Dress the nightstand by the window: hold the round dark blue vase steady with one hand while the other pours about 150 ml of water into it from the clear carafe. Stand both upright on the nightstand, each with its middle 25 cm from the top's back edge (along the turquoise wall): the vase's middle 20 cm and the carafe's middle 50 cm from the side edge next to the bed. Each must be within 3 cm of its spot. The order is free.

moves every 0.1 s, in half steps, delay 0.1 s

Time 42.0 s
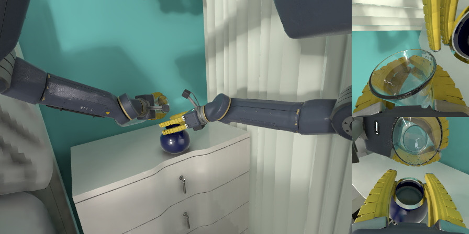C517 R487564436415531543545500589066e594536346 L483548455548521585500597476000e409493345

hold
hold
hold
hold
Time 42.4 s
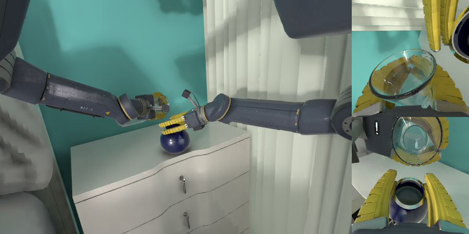C517 R487564436415531543545500589066e594536346 L483548455548521585500597476000e409493345

L495498504499500504500
L492496504499498502500
L487492506497498498500
R500500500500500500539 L480488508494498494500
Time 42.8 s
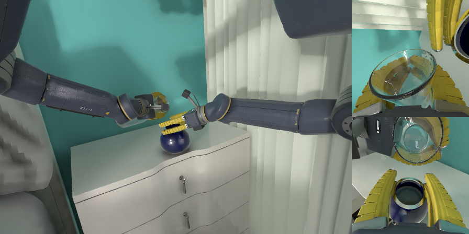C517 R487564436415531543545500589066e594536346 L483548456548520585504597475000e410494345

L473484511493498488500
L469482513492498483500
R501500498 L464480517490498479500
R501500498 L463480519489498476500
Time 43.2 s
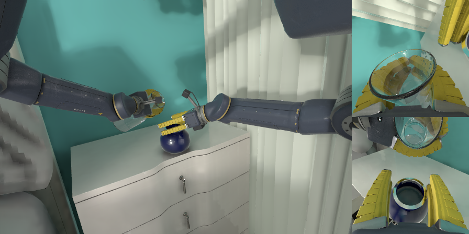C517 R487564436415531543545500589093e594536346 L478545458551517584521593468000e408494343

L462478521489496476500
L467476521488496478500
L488474526490492479500
L513472531493486478500
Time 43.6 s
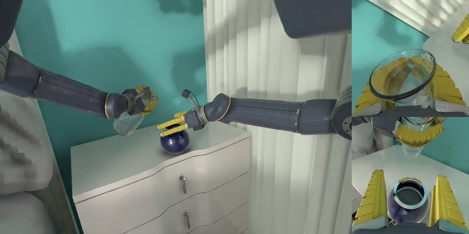C517 R487564436415531543545500589110e594536346 L472540462553512584544581461000e407489345

R509494497 L535474533494482477500e528540512
R521486490 L544474539497480476500e538546516
R539476481 L550476541497480476500e545548523
R553464471 L552480542497482476500e549544528
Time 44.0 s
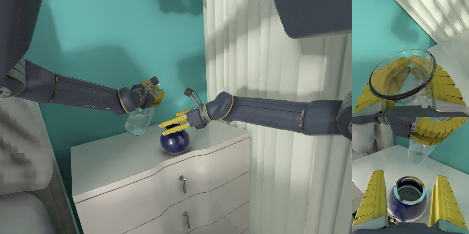C517 R490562434415531543545500589110e596537345 L480534470543505590565568465000e413496347

R568456463 L553484540495482475500e553538533
R575450456 L551490539495480475500e556532535
R568458437501496503500 L548494537495480475500e558530536
R554472418501492503500 L546496536494482477500e560530533
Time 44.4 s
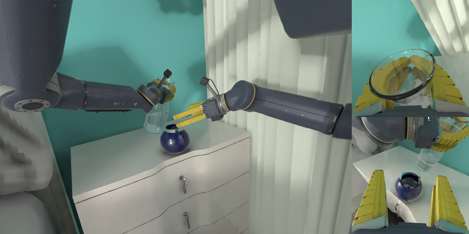C517 R505552426416531543546500589110e611543339 L491532478531499595583550474000e424506353

R538482403500490500500 L545500530493480474500e562530529
R528486396500492500500 L543504526492480473500e563530525
R523488393499492502500 L537508520493482474500e560532518
R522490395499492502500 L530512513494484477500e554530512
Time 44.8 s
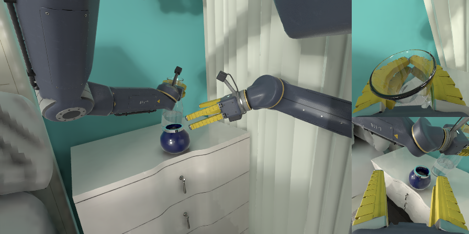C517 R513548405413531539541500591110e624548326 L500533485517497599594530485000e438514358

R519492407500492500500 L523514506494486479500e542524506
R516492419502492501500 L515510503494488484500e531518504
R510494442 L510514499495492489500e521512502
R507496464 L506516499496496492500e514508500
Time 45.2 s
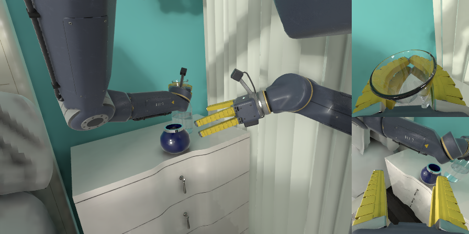C517 R517547386412531535537500593110e633552314 L504536486507497600599515494000e448520360

R503498485 L503516499e507506500
R501500496 L502512501495500497500e504502501
L501512498e503502499
Le501502498
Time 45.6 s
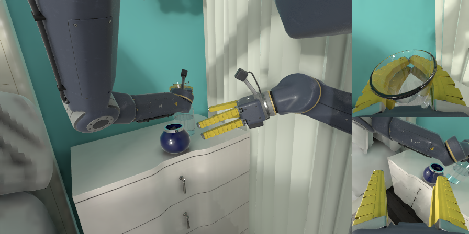C517 R518546383411531535536500593110e634552310 L504538486505499600599512495000e451522360

hold
hold
L500498500498500506500
hold
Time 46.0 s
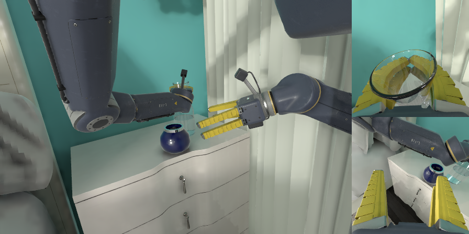C517 R518546383411531534536500593110e634552310 L504538487505499600599512495000e451522360

hold
hold
hold
hold
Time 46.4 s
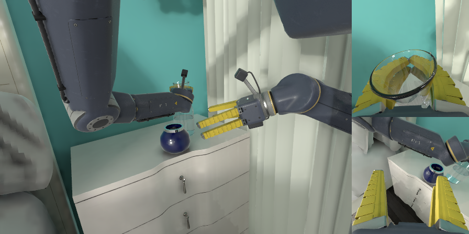C517 R518546383411531534536500593110e634552310 L504538487505499600599513495000e451522360

L500496500498500506500
hold
hold
hold
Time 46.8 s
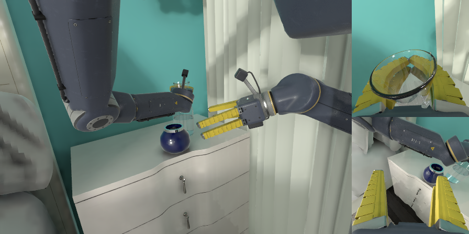C517 R518546383411531534536500593110e634552310 L505538487505499600599515495000e451521360

L500496500498500506500
hold
hold
hold
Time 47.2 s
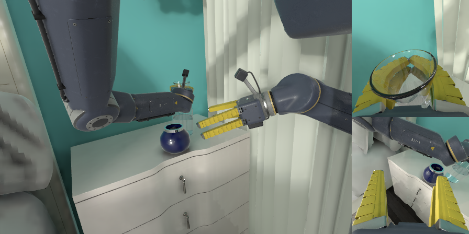C517 R518546383411531534536500593110e634552310 L505538486505499600598517496000e451521360

L500498500
L500500500501500496540
L500500500501500496540
L503502499498500499540
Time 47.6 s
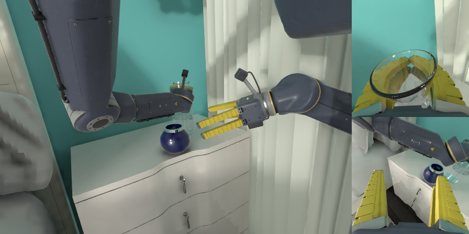C517 R518546383411531534536500593110e634552310 L504538487505498600599515496000e451521360

L503502499497500501540
L501502498497500501540
L498502499498500499540
L501502498500500500540
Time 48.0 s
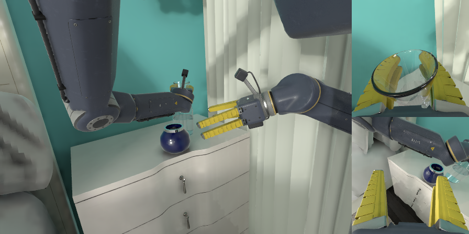C517 R518546383411531534536500593110e634552310 L504538487505499600599515495053e451521360

L501502498499500502532
hold
hold
hold
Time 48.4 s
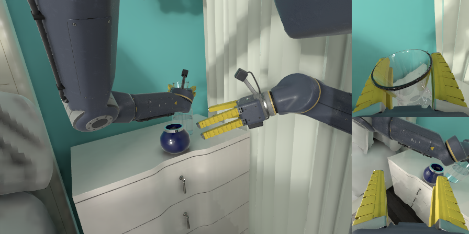C517 R518546383411531534536500593110e634552310 L504538486505499600599515495092e450521360

hold
L501506498500498500517
L499512497
L499512497499500497500
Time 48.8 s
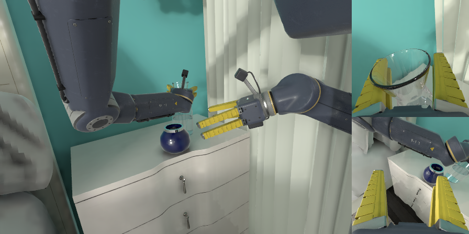C517 R518546383411531534536500593110e634552310 L505539486505499600599515496106e451521360

L498504499499500494500
L497500501500500493500
L497502501500500493500
L496502499498500492500
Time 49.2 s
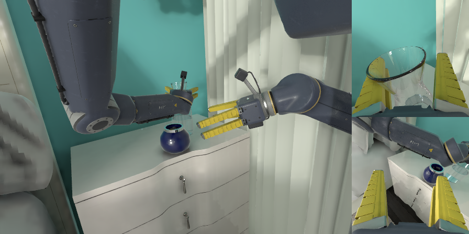C517 R518546383411531534536500593110e634552310 L504540486505499600599511495110e451522359

L494502501498500489500
L493500500499498490500
L494502501500498493500
L497502501500500493500
